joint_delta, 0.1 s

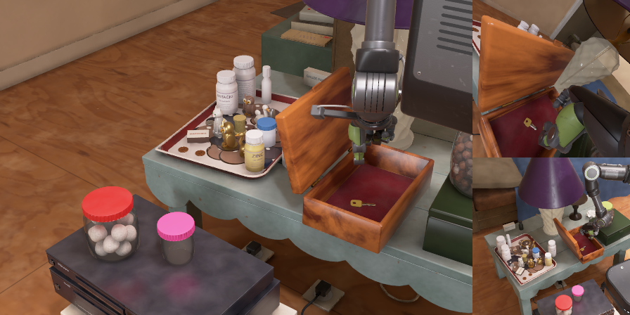R joints 107 28 9 126 43 64 2, 311 -249 569, 0 0 -100, 42 -91 0, 22, tips 19 25 97, 20 76 98, 7 50 71, -12 47 63, -26 44 58. Torso joints 626. Camera -132 650 1190, 54 -65 -54, -78 -62 -3

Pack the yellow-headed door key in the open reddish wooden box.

done
